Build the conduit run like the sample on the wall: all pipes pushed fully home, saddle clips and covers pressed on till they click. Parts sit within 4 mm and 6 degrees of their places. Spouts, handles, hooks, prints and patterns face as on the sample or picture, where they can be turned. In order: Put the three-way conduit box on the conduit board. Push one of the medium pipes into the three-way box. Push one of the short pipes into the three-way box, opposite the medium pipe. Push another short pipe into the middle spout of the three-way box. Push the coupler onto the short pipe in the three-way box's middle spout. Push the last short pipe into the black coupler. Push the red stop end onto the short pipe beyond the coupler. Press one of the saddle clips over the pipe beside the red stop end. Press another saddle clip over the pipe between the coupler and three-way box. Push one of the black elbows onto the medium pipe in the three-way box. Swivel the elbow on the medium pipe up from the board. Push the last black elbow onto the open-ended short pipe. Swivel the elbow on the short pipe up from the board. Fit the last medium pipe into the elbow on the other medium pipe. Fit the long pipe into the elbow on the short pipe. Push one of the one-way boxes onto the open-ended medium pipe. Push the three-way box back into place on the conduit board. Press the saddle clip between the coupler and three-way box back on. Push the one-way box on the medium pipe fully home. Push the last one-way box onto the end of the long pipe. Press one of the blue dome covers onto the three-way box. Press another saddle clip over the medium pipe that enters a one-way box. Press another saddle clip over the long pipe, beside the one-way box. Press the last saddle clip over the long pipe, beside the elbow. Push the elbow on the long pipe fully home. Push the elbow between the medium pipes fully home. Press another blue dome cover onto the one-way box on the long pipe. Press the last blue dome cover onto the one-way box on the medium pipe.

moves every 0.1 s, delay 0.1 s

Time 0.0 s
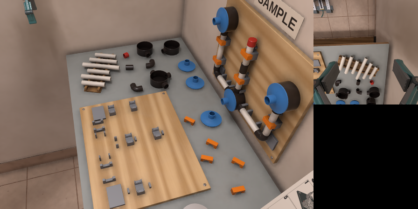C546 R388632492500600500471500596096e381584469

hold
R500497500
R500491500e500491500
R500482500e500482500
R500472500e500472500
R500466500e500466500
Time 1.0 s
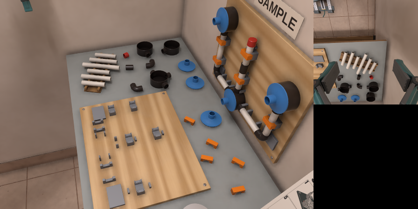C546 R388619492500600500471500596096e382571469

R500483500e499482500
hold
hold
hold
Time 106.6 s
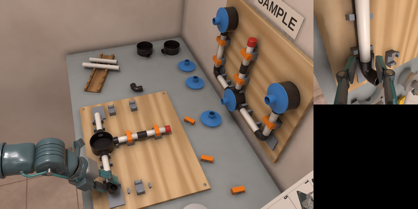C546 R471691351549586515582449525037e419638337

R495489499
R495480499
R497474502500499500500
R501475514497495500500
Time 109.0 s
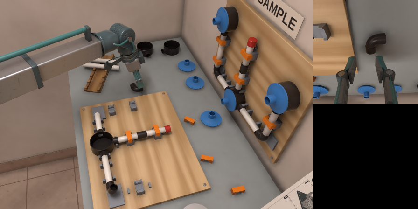C546 R489686463522597507470500595037e458629441

hold
hold
hold
hold
R500504500
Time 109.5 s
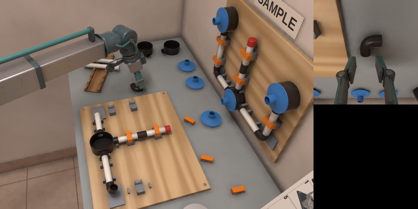C546 R490689466521597507467500594037e460632444

R500509500
R500515500
R500519500
R500518500
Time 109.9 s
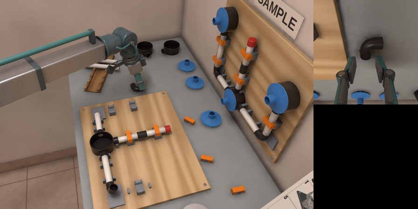C546 R490692466521597508467500594037e460634444

R499515500
hold
hold
R500501500
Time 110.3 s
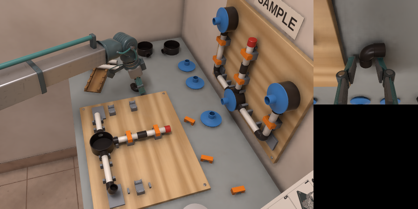C546 R489696466521597508467500594037e460638444

R500500500500500500476
hold
hold
hold
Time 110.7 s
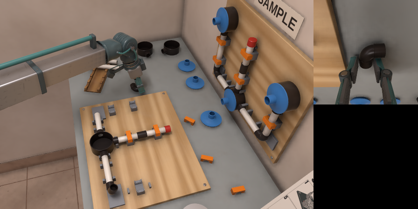C546 R489697466521597508467500594025e460639444

hold
hold
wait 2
R500492500
R499482499500502500500
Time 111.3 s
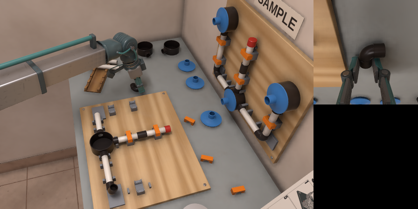C546 R489697466521597508467500594025e460639444

R492468492500510501500
R482459483500520503500
R468460469501536504500
R456467458500549505500
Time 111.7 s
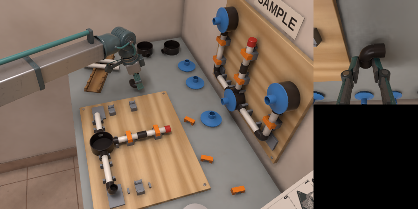C546 R488689464521598506475499597025e458631443

R449479451500558505500
R446488448499562504500
R445496447498564502500
R446500447497564500500
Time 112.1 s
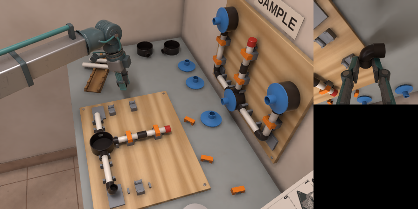C546 R473680449516599496531499595025e446623434

R448503451496561498500
R453506456496555497500
R464510466496543497500
R475515476497530498500
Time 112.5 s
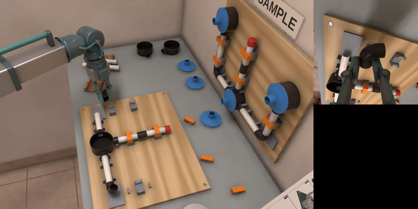C546 R457680433510598484584501554025e433624424

R486519487498517499500
R494521494
R498516498
hold
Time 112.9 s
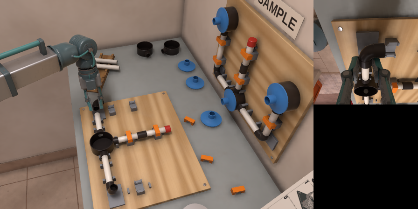C546 R450686426507597479595500530025e429629421

hold
hold
hold
R500502501
R500505502501500501500
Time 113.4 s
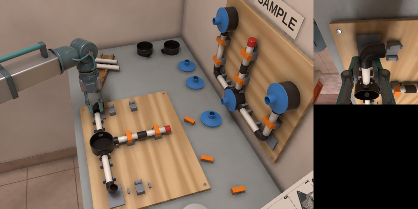C546 R450688426507597479596500530025e429631421

R500507502
R500508501
R500506500
R500505498
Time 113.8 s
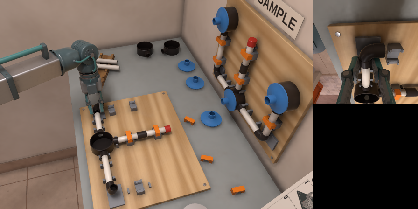C546 R450690427506598479596501530025e429632421

hold
R501501496
R501500496
R502500494
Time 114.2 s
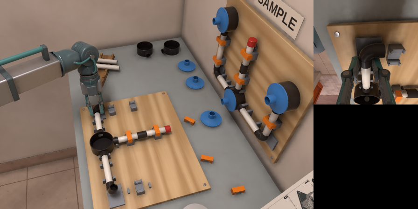C546 R450691426506598479596501530025e430633420

R502500492
R503500491
R502500492
hold
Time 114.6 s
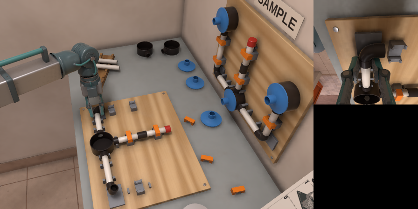C546 R451691424506598480596501530025e430633418

hold
R501500498499500500500
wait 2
R502500494
R502501490
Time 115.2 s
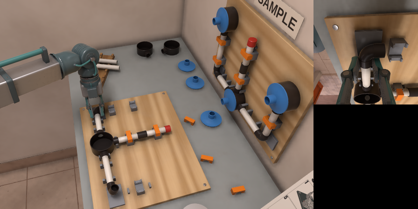C546 R451691423505598479596501529025e430633418

R503501487
R502501487
R502501490
hold
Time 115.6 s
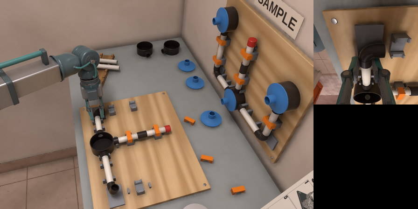C546 R451691421505598480596501529025e431633415

hold
R501500497
R500500500
R499500502
R499500503499500498500
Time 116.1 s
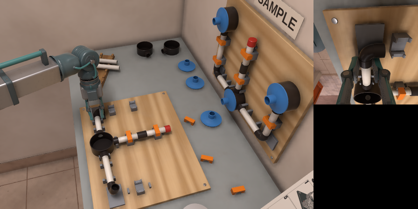C546 R451691421505598480596501529025e430633415

R499500502502500491500
R498500501505500482500
R496500500508500472500
R495499499510500467500
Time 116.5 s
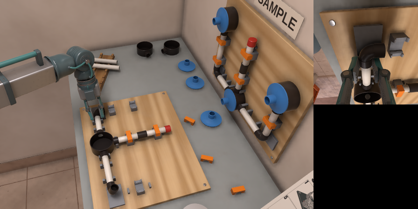C546 R451691421516597482595490529025e427633415

R495499499510500467500
R496499500509499471500
R497499500506499479500
R498499500504499487510
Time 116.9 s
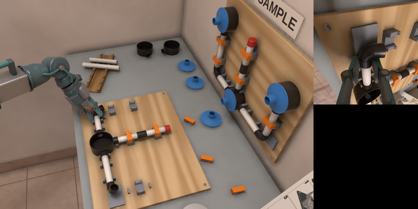C546 R450691421547588492586456526025e408637408

R499499500502500494507
hold
hold
R500500500500500502500
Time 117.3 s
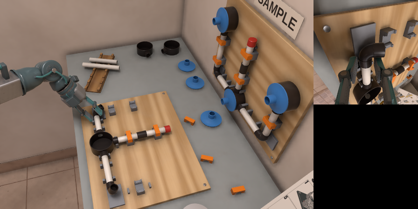C546 R449691421554584494582449525032e402639405

R502501499503497514500
R504502499505495528500
R506502499505494542500
R506501500503495549500
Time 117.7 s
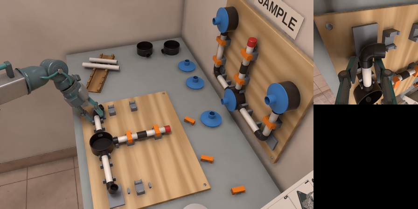C546 R450692420539592498589463526032e408637404

R505499502499497548500
R503498502496499542500
R502498501495500530500
R501499500496500518482
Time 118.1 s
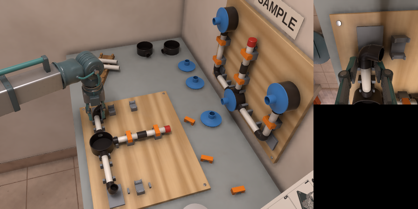C546 R451692421491600497595510529032e435632406

hold
hold
hold
hold
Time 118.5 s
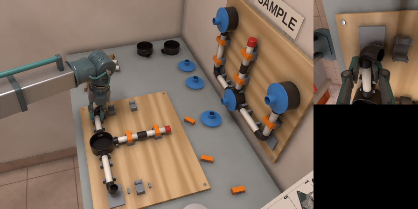C546 R452691421480598494593521529024e443633409

hold
R500500500500500499500
R499500500503500489500
R498500500507500476500
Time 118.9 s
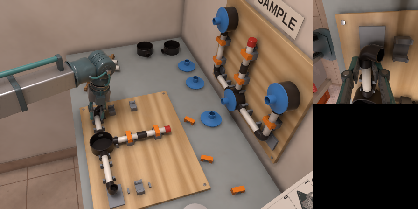C546 R452691421481598494593520529024e443633409

R496501499511500462500
R496500498513500454500
R496500498513500454500
R496499499512499460500
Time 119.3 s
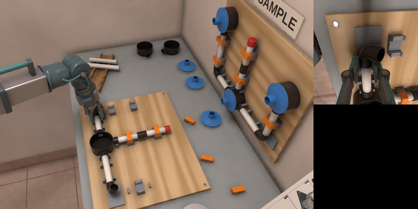C546 R451692420519598505594481529024e425633402

R497499500509499471500
R498499501506499482500
hold
hold
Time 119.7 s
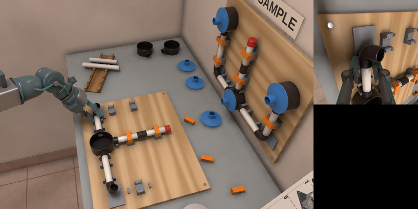C546 R450692420548587515583450526024e406638395

R500499500
hold
hold
R500500500500500500513
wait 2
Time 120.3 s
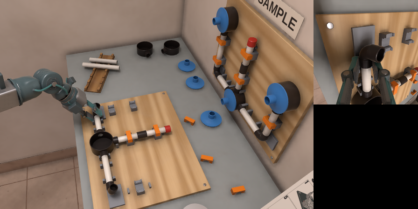C546 R450692420549586515582449525024e405638394

hold
hold
hold
R498497499
R496492498
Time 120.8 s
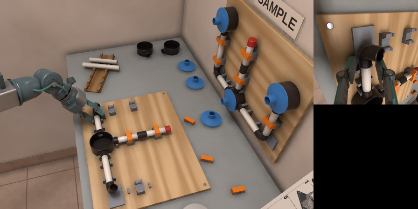C546 R450692420549586515582449525037e405639394

R495482498
R496471499
R499464509498497502500
R502464524495492505500
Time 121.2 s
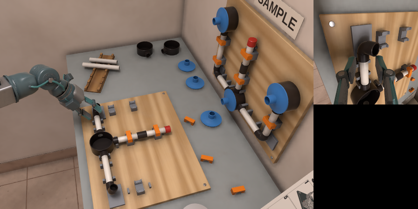C546 R449686420549586515582449526037e403635394

R505471545491485510500
R508481565488477515500
R509489578487472519491
R510494585488469521500
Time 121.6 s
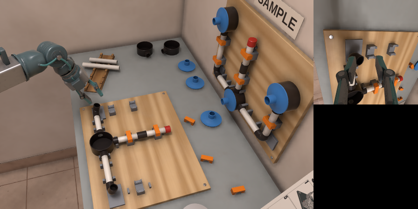C546 R450677434537592514581461544037e410624405

R510498587490467522500
R510499588492466522500
R510500587495466523500
R510500587497466523500
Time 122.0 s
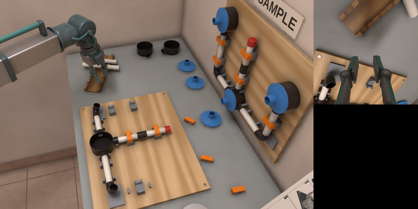C546 R452676462509599510566486574028e428619433

R510502587500466523500
R510505587502466523500
R510514581504469522500
R509525572505473520500
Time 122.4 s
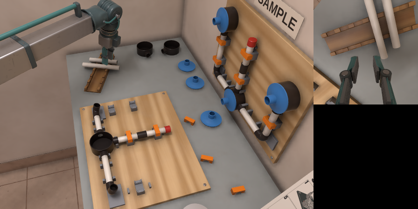C546 R455677490481598507535500594028e447620463

R507531555504480515500
R504532534503487509500
R501525517502493505500
hold
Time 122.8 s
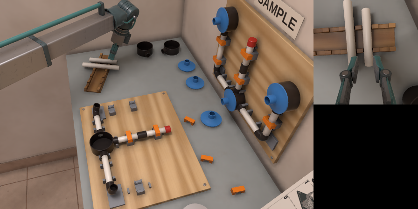C546 R457686507464593504513501599028e461630484

hold
R500502500
hold
hold
R501508500
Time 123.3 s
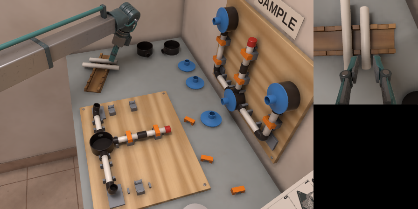C546 R457688508462593504512500599028e462634486

R501516500500501499500
R501521500
R501520500
R500513500
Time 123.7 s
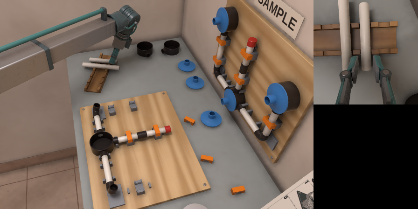C546 R457692508463593505512500599028e462637486

hold
hold
R500501500500500500481
hold
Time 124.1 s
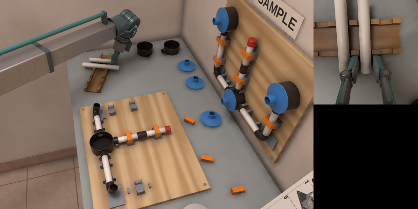C546 R457695508463593505513500599028e462640486

hold
hold
hold
hold
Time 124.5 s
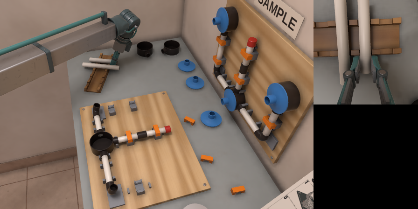C546 R457695508463593505513500599019e462640486

hold
hold
R500492500
R500482499
R501463496500500499500
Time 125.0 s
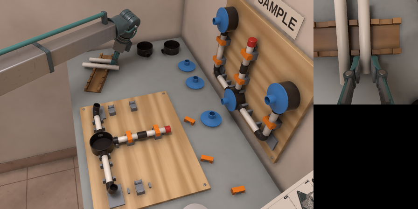C546 R457695508463593505513500599018e462640486

R501447489501499498500
R504438475502498494500
R506439458503498491500
R509450441503497487500
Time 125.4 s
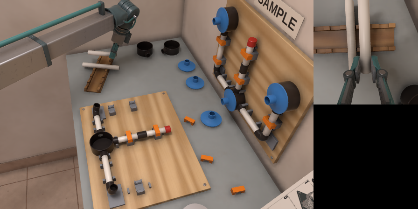C546 R457681505465594505512499599018e461627482

R511463428503496484500
R512476421504495482500
R512484418504495481500
R513489416503495481500
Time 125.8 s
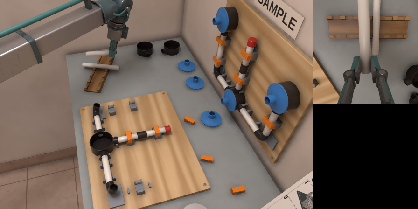C546 R461667484480598508507493599018e456612461

R513491416503495480500
R513491416503495480500
R512491416502495480500
R512491415502495480500
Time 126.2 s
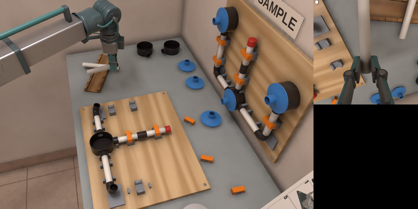C546 R466664458501599512499488599018e447609433

R513491416502495480500
R513491416501495480500
R513491416501495480500
R512491416501495480500
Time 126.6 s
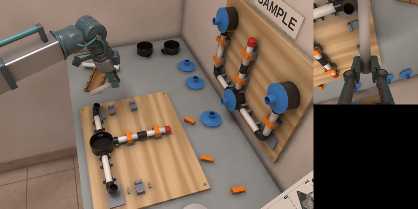C546 R470661431522596516491485599018e439608406

R512491415501496480500
R512490415500496480500
R513490415500496480500
R513490416499496480500
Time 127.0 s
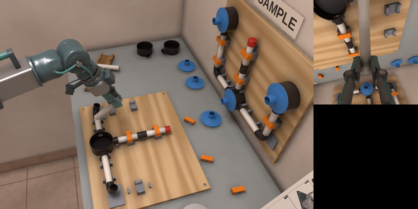C546 R475658404541589520483487598018e431609379

R513490416500496480500
R512491416499497480500
R512492416499497480500
R511494420499497480500
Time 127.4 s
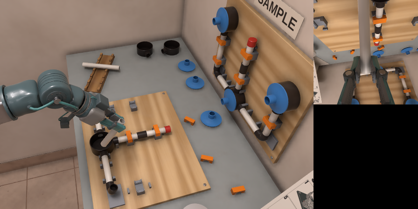C546 R480655377558578522475491596018e424612355

R510497427499498482500
R508501443499499486500
R505505461499499490500
R503505479
